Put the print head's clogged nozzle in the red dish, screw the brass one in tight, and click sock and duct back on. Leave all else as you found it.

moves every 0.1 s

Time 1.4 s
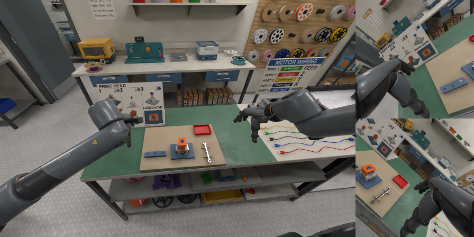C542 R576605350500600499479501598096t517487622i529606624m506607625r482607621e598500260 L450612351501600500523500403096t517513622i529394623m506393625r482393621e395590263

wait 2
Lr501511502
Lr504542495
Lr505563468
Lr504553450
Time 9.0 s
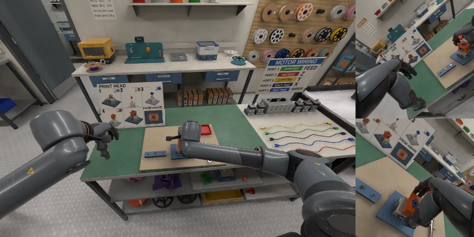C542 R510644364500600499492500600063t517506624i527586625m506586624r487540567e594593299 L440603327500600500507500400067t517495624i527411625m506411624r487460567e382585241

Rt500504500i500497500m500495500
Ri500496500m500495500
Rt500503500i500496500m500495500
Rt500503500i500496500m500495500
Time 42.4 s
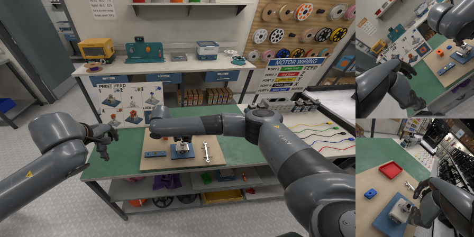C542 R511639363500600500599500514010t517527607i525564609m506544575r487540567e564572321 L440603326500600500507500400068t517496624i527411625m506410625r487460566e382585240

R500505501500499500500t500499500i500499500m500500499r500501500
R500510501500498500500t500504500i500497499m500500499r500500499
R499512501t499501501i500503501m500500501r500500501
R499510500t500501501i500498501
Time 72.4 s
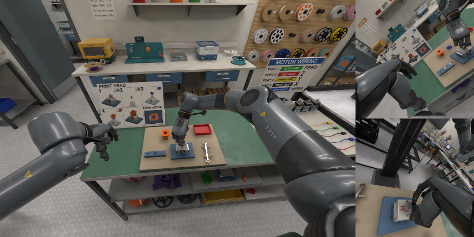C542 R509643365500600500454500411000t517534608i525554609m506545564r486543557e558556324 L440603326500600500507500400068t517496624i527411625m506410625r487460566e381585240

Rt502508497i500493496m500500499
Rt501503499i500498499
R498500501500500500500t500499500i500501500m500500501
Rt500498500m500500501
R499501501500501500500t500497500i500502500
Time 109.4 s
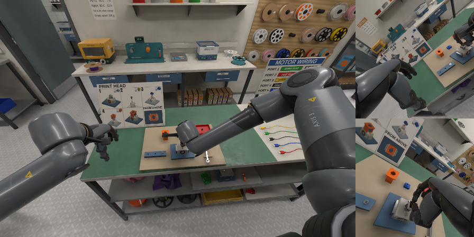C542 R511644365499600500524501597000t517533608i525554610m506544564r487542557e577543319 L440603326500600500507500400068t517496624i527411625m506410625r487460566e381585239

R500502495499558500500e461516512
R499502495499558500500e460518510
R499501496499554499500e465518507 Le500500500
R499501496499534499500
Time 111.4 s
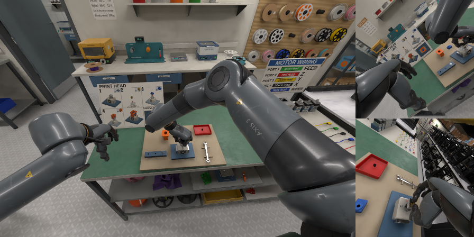C542 R511644364500600500595500470000t517534607i525554609m506545564r486543557e531538319 L441603326500600500507500400068t517496624i527411625m506410625r487460566e382585240

R499500500500519500500t501506498i500494497e474505491
R499500500500511500500t500501499i500499499
R499499500t500499500i500501500
Rt500498500i500502500
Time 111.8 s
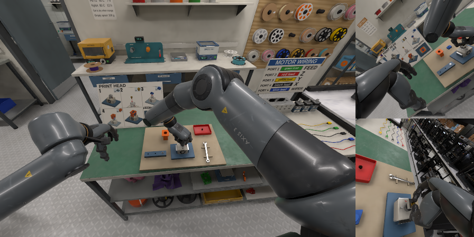C542 R510643364499600500588501453000t517534607i525555609m506545564r486543557e524539316 L440603326500600500507500400068t517496624i527411625m506410625r487460566e382585239

R500500500500497499500t500497500i500502500
R501500500500489499500t500496500i500503500e503495500
R502500500500477500500t500494501i501508500m500499503r500499502e510488502
R502500500501462501500t500497501m500499507r500499505
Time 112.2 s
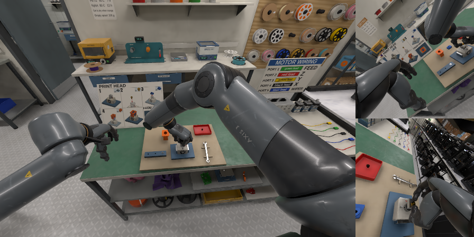C542 R511644364500600500595500469006t517529607i525559609m506545564r487542557e526537317 L440603326500600500507500400068t517496624i527411625m506410625r487460566e382585239

R502501499501450500500t500499500m500498507r500499505
R503500499500446500500t500501500m500500506r500499506e513471496
R502500500500446500500m500500505r500499505e533479504
R501501501500446501500r500499504e550489510
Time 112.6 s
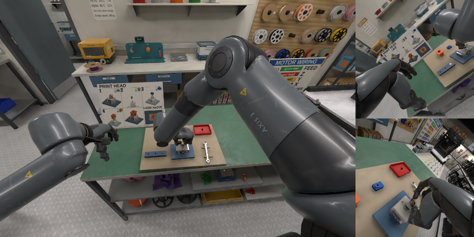C541 R512644364501600500590500544009t517528608i525564609m506543572r487541564e533526316 L441603326500600500507500400068t517496624i527411625m506410625r487460566e382585240

R500502502500445501500e563500512
R500501502500445501500r500500501e573511510
R499500502501445502500e580519504
R499499502501446502500e580527497
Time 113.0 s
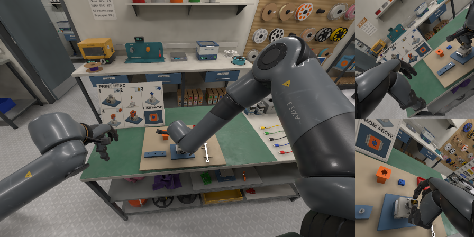C542 R511644364500600499529501596008t517529608i525564609m506543574r487540566e561529320 L440603326500600500507500400068t517496624i527411625m506410625r487460566e381585239

R500499502501446501500e572530490
R501499505501446501500
R501500505501446501500
R500500503500445500500
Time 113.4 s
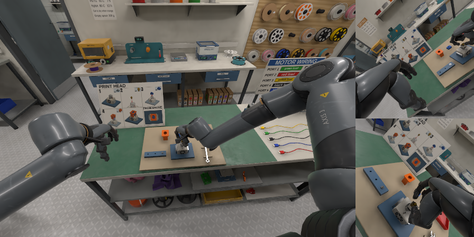C542 R510644365500600500451501587008t517529608i525564609m506543574r487540566e583537316 L440603326500600500507500400068t517496624i527411625m506410625r487460566e381585239

R500501502500446500500
R499499503500445501500
R500500501500445501500
R499499501500446500500e485520510
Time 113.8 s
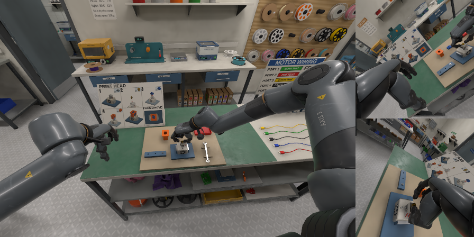C542 R509644366500600501403500523008t517529608i525564609m506543574r487540566e582539317 L440603326500600500507500400068t517496624i527411625m506410625r487460566e381585239

R500500500499446500500
R502501500499446499500e471528513
R500500500499452499500e470528511
R500500500499473499500
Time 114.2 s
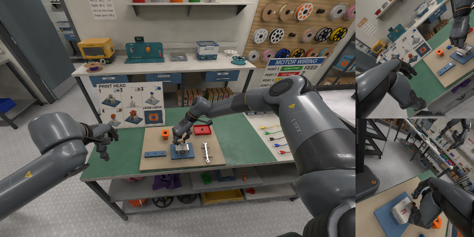C542 R509643365500600500414500448008t517529608i525564609m506543574r487540566e571549322 L440603326500600500507500400068t517496624i527411625m506410625r487460566e381585239

hold
hold
R501500500500500500500
R500500500
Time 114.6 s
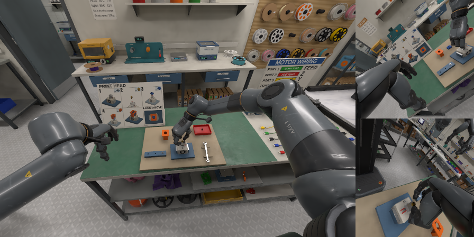C542 R509643365500600500418500442009t517529608i525564609m506543574r487540566e569551322 L440603326500600500507500400068t517496624i527411625m506410625r487460566e381585240

R499500500500501500500t500503500i499495500
R499500500500504500500t500505500
R500500500500506500500t500504500i499494500
R501501501t500503500i499494500
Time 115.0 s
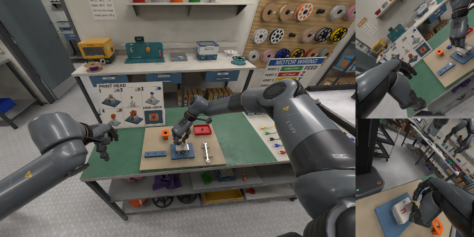C542 R509643365501600500416500446002t517532608i525559609m506543574r487540566e571551322 L440603326500600500507500400068t517496624i527411625m506410625r487460566e382585239

R501501500500502500500t500502500i499494500
R500501500500502500500t500502499i499494499
R500500500500504500500t500499499i500498498
R500500501500511500500t501503498i500496497m500500499r500500499
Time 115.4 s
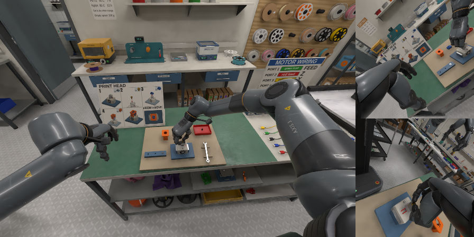C542 R509644365501600500413500450000t517533608i525554610m506543574r487540566e572550322 L440603326500600500507500400068t517496624i527411625m506410625r487460566e382585239

R501500502500522500500t501504498m500500497r500500497
R502500502500539501500t501506498i499494497
R502501502501553501500t501506498m500500497r500500497
R502501501500559500500t501507498i499493497m500500497r500500497
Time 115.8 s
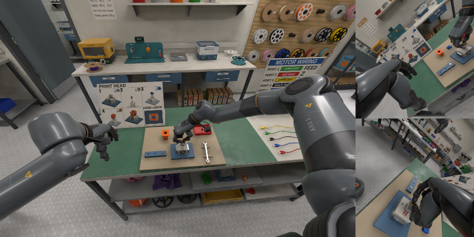C542 R509644366501600500400501501000t517533607i525554609m506543571r487540563e582545318 L440603326500600500507500400068t517496624i527411625m506410625r487460566e381585240

R502501500500560501500t501508497i499493496m500500497
R501502499500560501500i499492496m500500497r500500497
R501501499500560501500e484477502
R501501498500560501500t502510496i499491495m500500497r500501497e490498504
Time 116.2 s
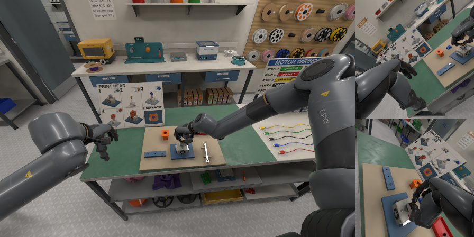C542 R510644366499600500438499579000t516532608i524553609m506543568r487540560e581535316 L440603326500600500507500400068t517496624i527411625m506410625r487460566e381585240

R502502496499560500500e491513507
R502503495499559499500e477514512
R501503495499559499500m500501498r500501499e466511514
R501503494499560500500e462512513
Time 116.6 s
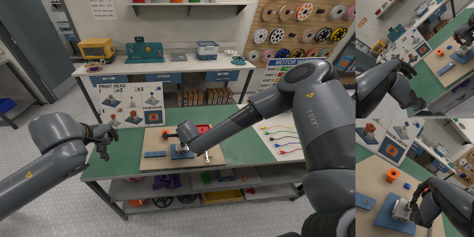C542 R511644365499600500523500597000t517533608i525554610m506544565r487542558e574539320 L440603326500600500507500400068t517496624i527411625m506410625r487460566e381585239

R500502495499560500500e461515511
R499502495499559499500e461519509
R498502496499559500500e462522507
R498501497499560500500e467523504
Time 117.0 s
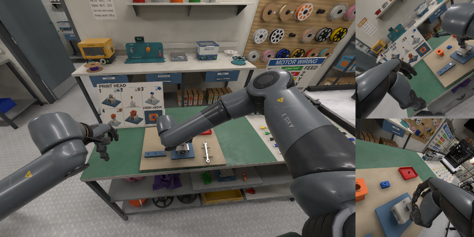C542 R512644364499600501590500544000t517534608i525554610m506544564r487542557e559546324 L440603326500600500507500400068t517496624i527411625m506410625r487460566e382585239

R496503495497554500500e464511501
R496504495497535499500e450480495
R498502498499520500500e449465490
R499501499501514500500e460477490
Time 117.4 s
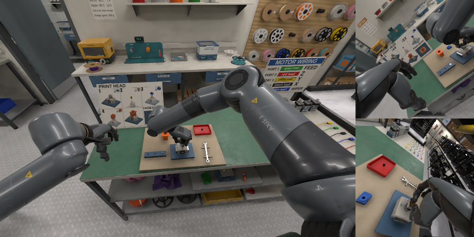C542 R511644363500600499599500488000t517534607i525554609m506544564r487542557e540541322 L440603326500600500507500400068t517496624i527411625m506410625r487460566e381585239

R499501499501512500500e472490492
R499501499500512500500e477496493
R499501500500512500500e480500494
R499501500500512500500e482501494
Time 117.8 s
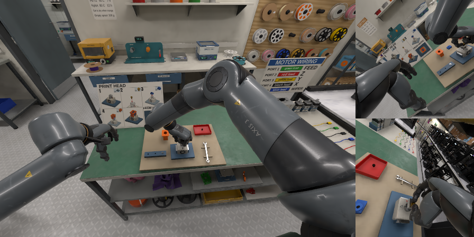C542 R510644364500600500595500470000t517534608i525554610m506544564r487542557e530538319 L440603326500600500507500400068t517496624i527411625m506410625r487460566e381585239

R499501500500512500500e484502494
R499501500500512500500e485503494
R499501500500509500500e486504495
hold
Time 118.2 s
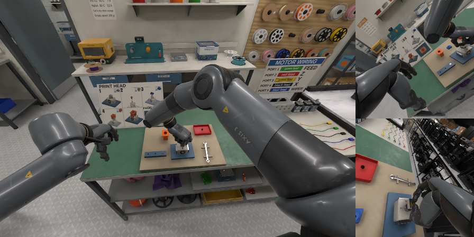C542 R510644364500600501589500454000t517534608i525554610m506544564r487542557e524539317 L440603326500600500507500400068t517496624i527411625m506410625r487460566e382585239

R499501500500501500500
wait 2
R500500500t501505498i500495497
R500499500500500500500t500501500i500499500
R500499500500501500500t500499500i500501500
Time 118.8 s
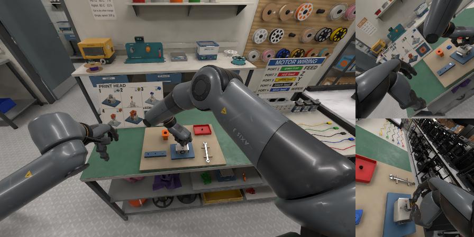C542 R510643364500600501588500453000t517534608i525554610m506544564r487542557e524539316 L440603326500600500507500400068t517496624i527411625m506410625r487460566e382585239

R500500500500499500500t500498500i500502500
R501500500500491500500t500497500i500503500e503496501
R501500500500480500500t500496500i500503500e510490502
R501500500500464500500t500494500i501509500m500499504r500499503
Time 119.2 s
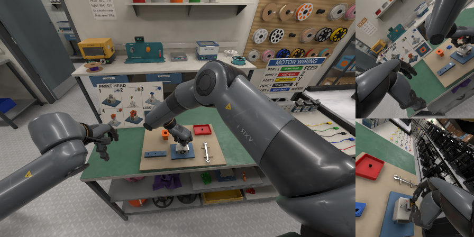C542 R511644364500600500596500473004t517530608i525557610m506544564r487542557e526537317 L440603326500600500507500400068t517496624i527411625m506410625r487460566e382585239

R502501499500452500500t500496500i500507499m500500506r500499505
R503501499500447500500t500499500m500500506r500498506e510470495
R502500500500446500500m500500506r500499506e529477503
R501500501500445501500m500500505e548487510
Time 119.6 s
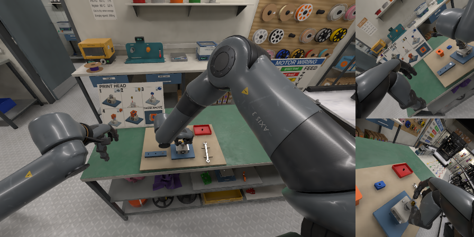C542 R512644364501600500587500549009t517528608i525564609m506544572r487540565e532527316 L441603326500600500507500400068t517496624i527411625m506410625r487460566e382585240

R501501502500445502500t500501500r500500503e561498512
R500502502500445502500m500500502e571509510
R499501501501446501500e576520506
R499499501501446501500e578527499
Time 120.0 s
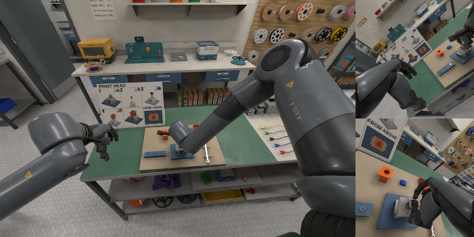C542 R511645364501600499524501597008t517529608i525564609m506544575r487540567e559529320 L440603326500600500507500400068t517496624i527411625m506410625r487460566e381585239

R499499503501446501500e575529491
R501499504501445501500e560522486
R501500504501445501500e538509487
R500500503500445501500
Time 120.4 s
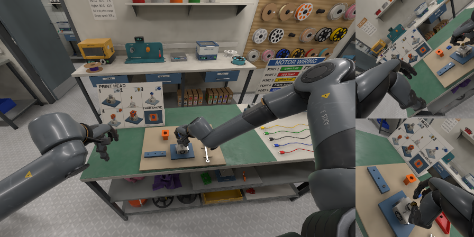C542 R510644365501600500445501584008t517529608i525564609m506544575r487540567e583537316 L440603326500600500507500400068t517496624i527411625m506410625r487460566e381585239

R499500503500446500500
R499500502500446500500
R500500501499445500500
R500499500499445501500e485518510
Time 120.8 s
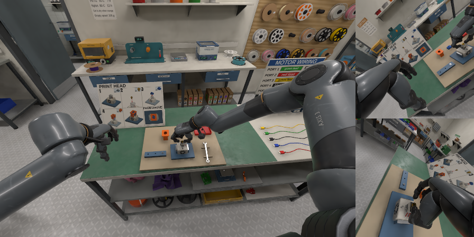C542 R509644366501600500402501517008t517529608i525564609m506544575r487540567e582538317 L440603326500600500507500400068t517496624i527411625m506410625r487460566e382585239

R499499501499445501500e483529511
R501501500499446499500
R501500499499450499500e468527512
R499499499499468500500
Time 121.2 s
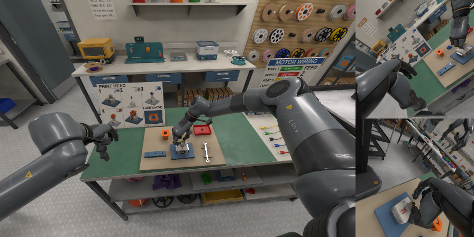C542 R509644365500600500416500446008t517529608i525564609m506544575r487540567e572549321 L440603326500600500507500400068t517496624i527411625m506410625r487460566e382585239

hold
R501500500
hold
hold
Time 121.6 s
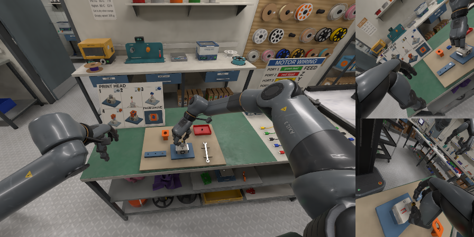C542 R509644365500600500418500442008t517529608i525564609m506544575r487540567e569551322 L440603326500600500507500400068t517496624i527411625m506410625r487460566e381585239

hold
R499500501500505500500t500504500i499495500
R500500500500509500500
R501500500500508500500i499495500
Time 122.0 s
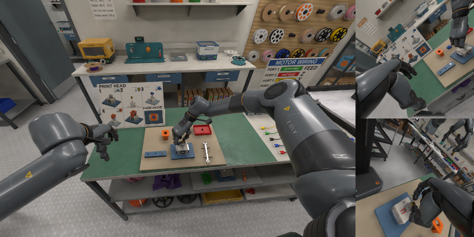C542 R509644365500600499414500449003t517532608i525560609m506544575r487540567e571551322 L440603326500600500507500400068t517496624i527411625m506410625r487460566e382585239

R501501500t500503500i499495500
R500501500501502500500i499495500
R500501500500503500500t500502500i499495500
R500500500500509500500t500498500i499495500
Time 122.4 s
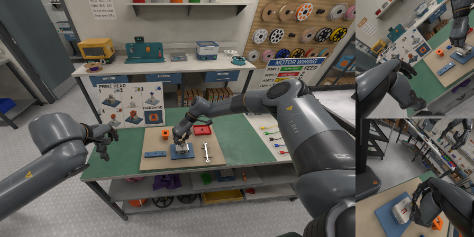C542 R509644365500600500411500454000t517534608i525555610m506544575r487540567e572550321 L440603326500600500507500400068t517496624i527411625m506410625r487460566e382585239

R500500501500519500500t501502498i500497498
R501501502500536500500t501504498i500497497m500500497r500500498
R502501502500550500500t501507498i500495497r500500497
R502501501500557501500t501507498m500500497
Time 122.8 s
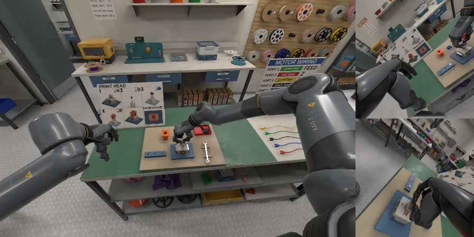C542 R509645366501600499401501511000t517533607i525555609m506544572r487540564e581546318 L440603326500600500507500400068t517496624i527411625m506410625r487460566e381585239

R502501500500559501500t501508498i499493497m500500497r500500497
R501501499500558501500t501508497i499493496m500500497r500500497
R500501499500559501500t502509496i500492495m500500497e487478501
R501502498500559501500i499491495m500500497r500500497e492497503
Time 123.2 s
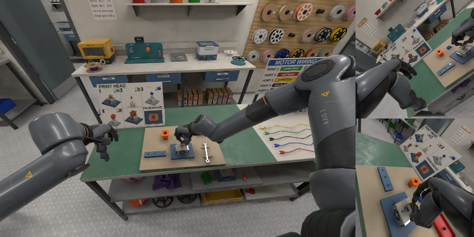C542 R510644366498600500446499584000t516533608i525554610m506544569r487540561e582535316 L440603326500600500507500400068t517496624i527411625m506410625r487460566e381585240

R502502497499559499500e490512507
R502502496499558499500t503511495i499491494m500500497r500501498
R501503495499559499500e467511514
R500503495499559499500m500500497r500501498e459510514
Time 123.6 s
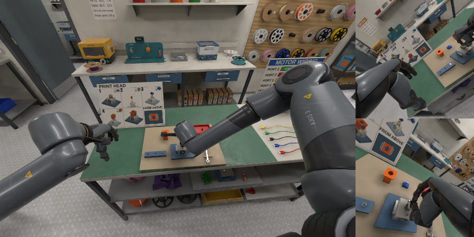C542 R511644365499600500531500595000t517534608i525554610m506544565r487541559e575540319 L440603326500600500507500400068t517496624i527411625m506410625r487460566e381585239

R500502495499559500500e458514512
R499502496499558500500e462517509
R498501496499559500500m500501499r500501499e463521507
R498501497499559500500e467521504
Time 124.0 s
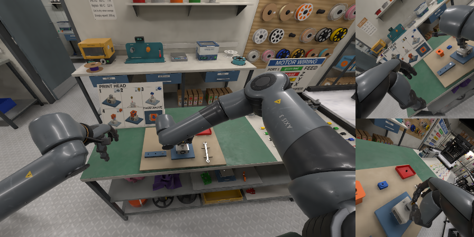C542 R512645364499600501593500536000t517534608i525554610m506544564r487542557e559547323 L440603326500600500507500400068t517496624i527411625m506410625r487460566e382585239

R496502496498555500500e467518502
R493506491496536499500e451488497
R497503496499518500500e442460490
R500500500501511500500e460470489
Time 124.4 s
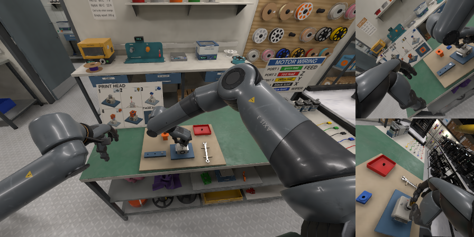C542 R510644363500600500599500489000t518534607i525555609m506545563r486542557e540541322 L440603325500600500507500400068t517496624i527411625m506410625r487460566e381585239

R500500500501510500500
R500500500500509500500e488499497
R500500500500508501500e484496496
R500500500500508500500e483496494
